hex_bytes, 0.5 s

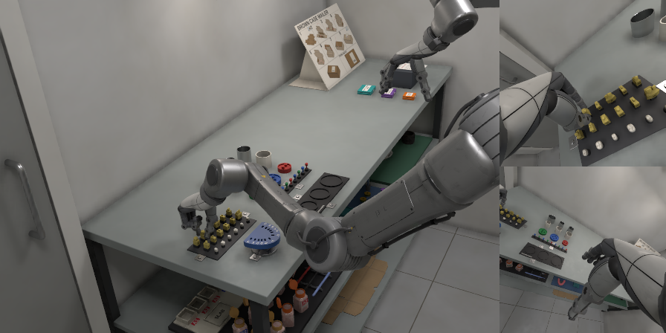R 359 535 1306, 0 100 0, -72 0 70, 104, tips 9 -10 133, 25 112 135, 7 113 135, -11 113 131. L -187 812 1139, 0 100 0, 85 0 -53, 2, tips 16 -37 134, 17 -63 135, 7 -47 77, -11 -44 69. Base. Camera 843, -4 48 88, 100 8 0

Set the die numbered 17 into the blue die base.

80080080080080080000080080080080080080080080080080080080080B81C6867ED81291CFFF8008008008008008008027FC7C98007F37C1800800800
